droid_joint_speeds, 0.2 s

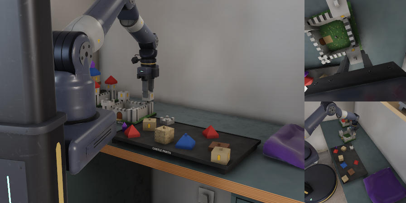R joints 6 70 47 0 64 -81, 677 -68 837, 0 0 -100, 97 -26 0, 37. Torso joints 527. Base. Camera -829 -439 1202, 94 22 -25, 23 -97 1

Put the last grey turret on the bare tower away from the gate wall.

[-0.01, 0.06, 0.01, -0.01, -0.10, 0.01, 1.00, 0.000, 0.000, 0.000, 0.00]
